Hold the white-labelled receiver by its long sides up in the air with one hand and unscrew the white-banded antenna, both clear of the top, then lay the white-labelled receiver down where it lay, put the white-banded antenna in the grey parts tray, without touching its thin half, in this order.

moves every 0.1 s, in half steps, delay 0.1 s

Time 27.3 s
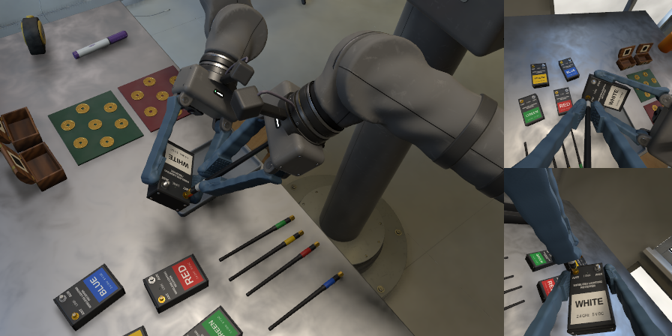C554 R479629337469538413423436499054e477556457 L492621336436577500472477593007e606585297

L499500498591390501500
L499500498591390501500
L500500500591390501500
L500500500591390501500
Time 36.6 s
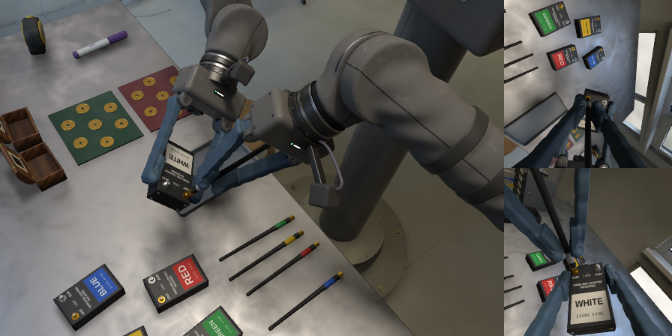C554 R479629337469538413424436499054e477555457 L492621336435576499427438469008e604600302

L501498502586398501500e489550525
L503498501574410501500
L503498501557430499500
L500498500537456499500
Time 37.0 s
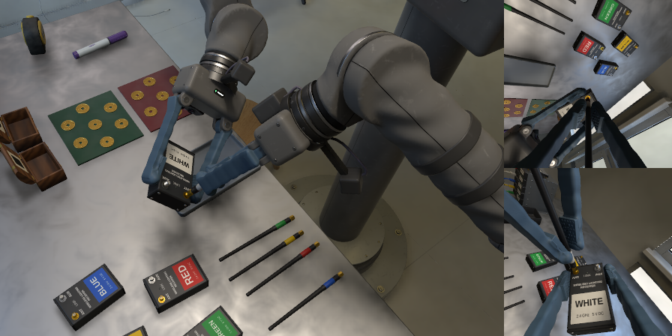C554 R479629337469538413423436499054e477556458 L492621336436576499462467414008e602608306

L500498500519478501500
hold
hold
hold
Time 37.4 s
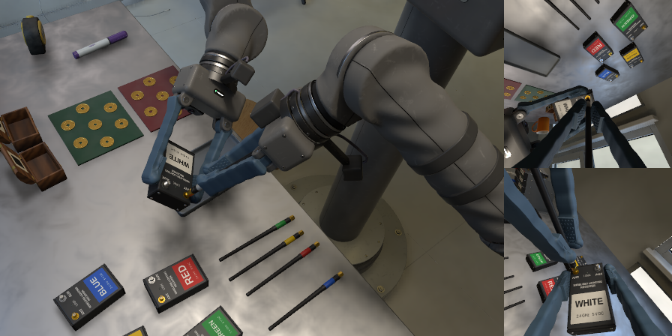C554 R479629337469538413423436499054e477556458 L492621336436577499471474408008e602610307

L502498499500502500519
hold
hold
hold
L501498502
